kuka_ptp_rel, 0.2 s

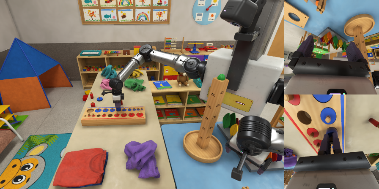R joints 46 97 -75 98 91 -61 46, 321 -633 101, 0 0 -100, -70 -71 0, 11. L joints 92 41 -87 117 115 -102 -111, 381 162 287, -40 7 -91, -18 -98 0, 94. Torso joints 297. Base. Camera 885 141 754, -63 -59 -51, -69 73 0

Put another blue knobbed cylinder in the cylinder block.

R: PTP_REL {A1 -0.53, A2 -0.73, A3 -0.51, A4 -0.65, A5 -0.29, A6 1.02, A7 0.05}
R: GRIP(0.0)
